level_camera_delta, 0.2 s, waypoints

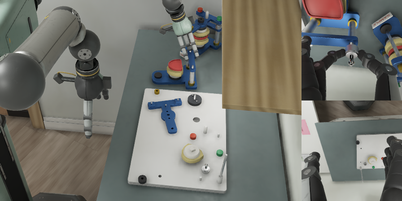R -162 844 823, 0 100 0, 9 0 100, 126, tips 0 -75 145, 23 74 147, 0 74 147, -23 74 147. L 166 1079 1455, 37 93 1, -2 0 100, 20, tips 0 20 144, 23 -82 144, 0 -18 146, -23 -87 141. Base. Camera 1223, 0 70 72, 100 0 0

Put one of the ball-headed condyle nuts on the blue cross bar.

R500500500500500500500 L499503500500500500485t500486495i500500500m500521491r500500500 B500500500
